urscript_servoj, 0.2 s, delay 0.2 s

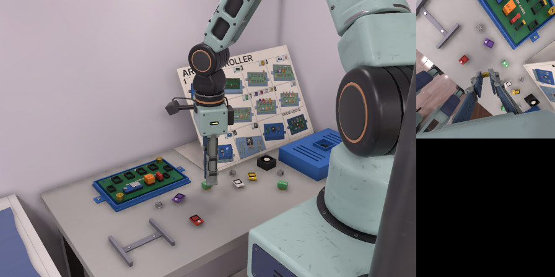R joints 28 41 27 116 -37 31 -39, 459 -42 88, 0 0 -100, 90 -43 1, 20. Torso joints 408. Base. Camera -209 448 598, 72 -52 -45, -59 -81 -1
servoj([0.4929, 0.7189, 0.4771, 2.0325, -0.6411, 0.5360, -0.6752])
rq_move(219)
set_torso([0.408])
set_base([0.000, 0.000, 0.0000])

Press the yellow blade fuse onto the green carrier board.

servoj([0.4458, 0.9275, 0.5761, 1.6388, -0.6614, 0.7809, -0.9856])
rq_move(255)
